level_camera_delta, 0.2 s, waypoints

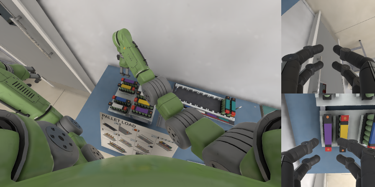R -86 609 488, 0 100 0, -31 0 -95, 33, tips 19 -24 147, 18 25 146, -18 24 147, -18 -25 146. L -517 436 301, -32 87 38, -76 0 -65, 17, tips 18 16 146, 18 -17 147, -18 -17 146, -18 16 146. Base. Head 0 62. Camera 819, 0 88 47, 100 0 0

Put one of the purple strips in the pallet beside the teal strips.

R500526499500500500499t500500500i500500500m500500500r500500500 L500500499500500500501t500500500i500500500m500500500r500500500 B500500500 E501500
